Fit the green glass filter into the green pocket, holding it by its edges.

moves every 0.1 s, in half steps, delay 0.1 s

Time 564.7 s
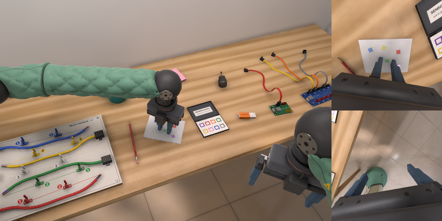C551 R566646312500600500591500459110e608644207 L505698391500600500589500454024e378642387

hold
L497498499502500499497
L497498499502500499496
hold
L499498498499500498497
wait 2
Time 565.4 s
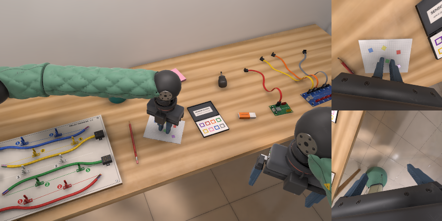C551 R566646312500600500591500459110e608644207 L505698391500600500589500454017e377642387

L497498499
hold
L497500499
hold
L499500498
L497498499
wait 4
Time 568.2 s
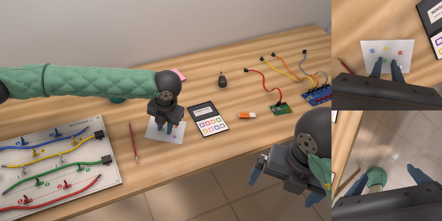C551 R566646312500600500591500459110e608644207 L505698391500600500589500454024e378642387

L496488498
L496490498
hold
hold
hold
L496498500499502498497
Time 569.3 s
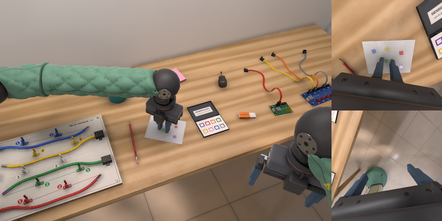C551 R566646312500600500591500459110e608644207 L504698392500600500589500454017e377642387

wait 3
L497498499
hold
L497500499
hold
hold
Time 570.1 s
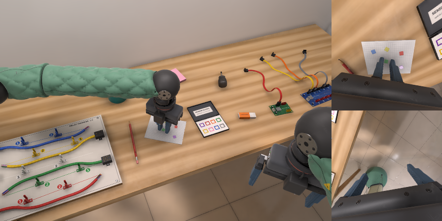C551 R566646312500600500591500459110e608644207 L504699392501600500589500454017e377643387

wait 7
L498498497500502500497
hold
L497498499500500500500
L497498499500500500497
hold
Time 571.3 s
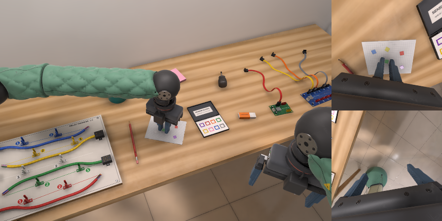C551 R566646312500600500591500459110e608644207 L504699392500600500588500453011e377643387

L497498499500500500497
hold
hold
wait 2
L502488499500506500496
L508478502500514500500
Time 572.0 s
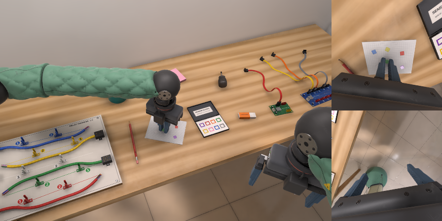C551 R566646312500600500591500459110e608644207 L504698392500600500588500453009e377643387

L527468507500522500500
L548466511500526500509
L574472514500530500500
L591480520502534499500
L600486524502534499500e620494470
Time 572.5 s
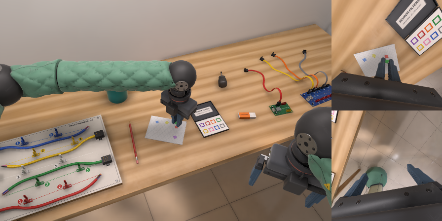C551 R566646312500600500591500459110e608644207 L518692395500600499574500433010e388640386

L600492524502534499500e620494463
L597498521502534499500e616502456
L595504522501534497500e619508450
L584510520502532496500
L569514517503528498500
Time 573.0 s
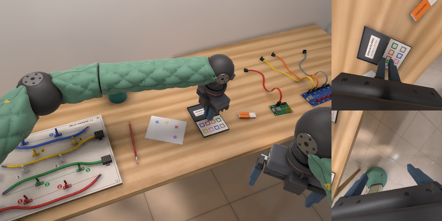C551 R566646312500600500591500459110e608644207 L545692401500600499549499413010e418638376

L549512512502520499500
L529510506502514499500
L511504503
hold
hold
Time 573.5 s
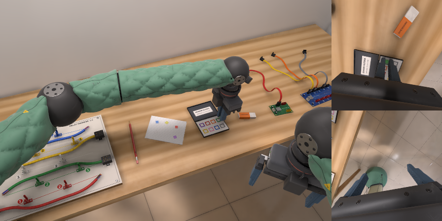C551 R566646312500600500591500459110e608645208 L555695404500600500536500407010e432640369

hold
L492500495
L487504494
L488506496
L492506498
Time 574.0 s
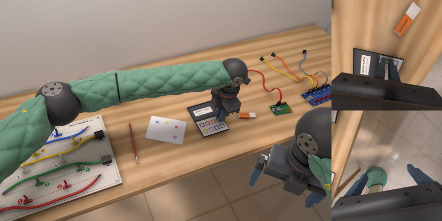C551 R566646312500600500591500459110e608645208 L554696403500600500536500407010e431640369

L495504499
L497502499
hold
hold
L496496498
hold
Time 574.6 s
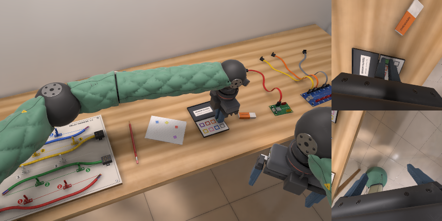C551 R566646312500600500591500459110e608645208 L553698403500600500536500407010e430641370

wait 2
L497494499
L497492499
hold
L496498498
hold
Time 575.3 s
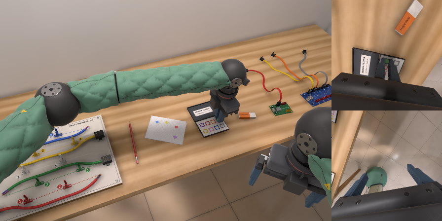C551 R566646312500600500591500459110e608645208 L553697403500600500536500407010e430641370

L497500499
L497498499
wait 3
L496496498
hold
hold
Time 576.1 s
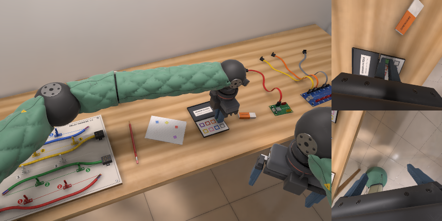C551 R566646312500600500591500459110e608645208 L553698403500600500536500407010e430641370

hold
L497496499500500500510
L497496499500500500504
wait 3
L496494498
L496486498500500500526
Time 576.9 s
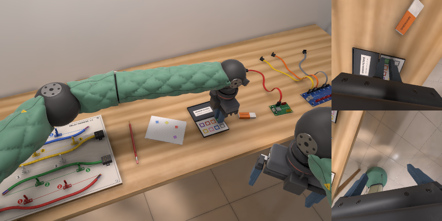C551 R566646312500600500591500459110e608645208 L553697403500600500536500407014e430641370

L497474499
L499460498e524486486
L498444497e522476487
L496440498e522474487
L496450498
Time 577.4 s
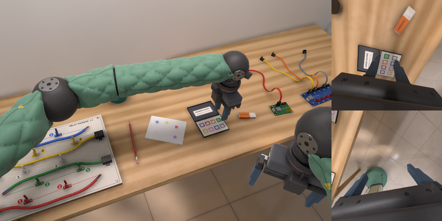C551 R566646312500600500591500459110e608644207 L553688403500600500536500407040e430636370

L497466499
hold
hold
hold
hold
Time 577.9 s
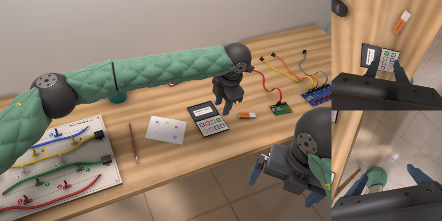C551 R566646312500600500591500459110e608645207 L553683403500600500536500407040e430633370

hold
hold
hold
hold
hold
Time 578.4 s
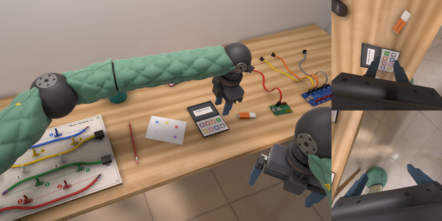C551 R566646312500600500591500459110e608645207 L553683403500600500536500407040e430633370

hold
hold
hold
hold
hold
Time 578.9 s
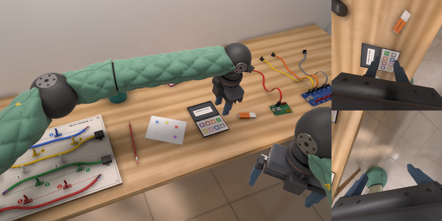C551 R566646312500600500591500459110e608645207 L553683403500600500536500407040e430633370

done
